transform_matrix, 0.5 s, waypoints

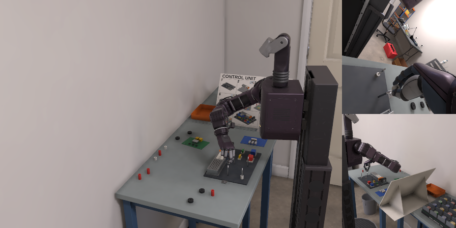R 258 43 90, 3 12 -99, -50 86 9, 6, tips 12 30 105, 20 48 106, 6 49 105, -8 36 47, -18 35 43. Base. Camera 204 1527 992, 18 -89 -41, -98 -18 -5
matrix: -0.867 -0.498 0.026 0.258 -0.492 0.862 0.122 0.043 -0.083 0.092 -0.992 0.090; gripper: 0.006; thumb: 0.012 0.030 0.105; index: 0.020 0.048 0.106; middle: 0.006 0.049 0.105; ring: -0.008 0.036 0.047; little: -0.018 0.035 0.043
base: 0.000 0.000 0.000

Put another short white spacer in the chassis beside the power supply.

matrix: -0.867 -0.498 -0.025 0.261 -0.498 0.865 0.065 0.040 -0.010 0.068 -0.998 0.079; gripper: 0.000; thumb: 0.015 0.038 0.103; index: 0.018 0.041 0.103; middle: 0.006 0.046 0.104; ring: -0.008 0.035 0.049
